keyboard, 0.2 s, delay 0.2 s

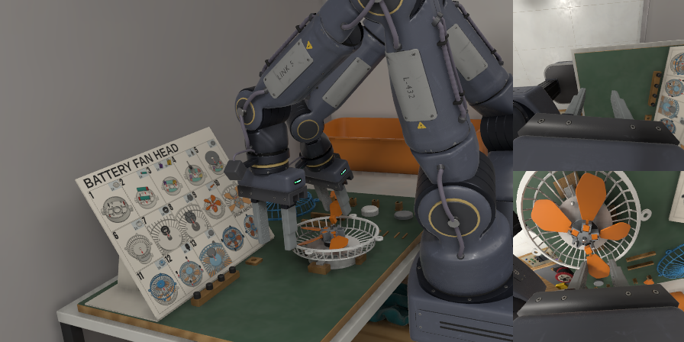R 121 472 1334, 25 92 29, -69 -4 72, 39. L -10 406 1019, 0 100 0, -75 0 67, 47. Base. Camera 590, -3 27 96, 99 11 0

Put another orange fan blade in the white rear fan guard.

R> f2 w1 k1 l1 x9
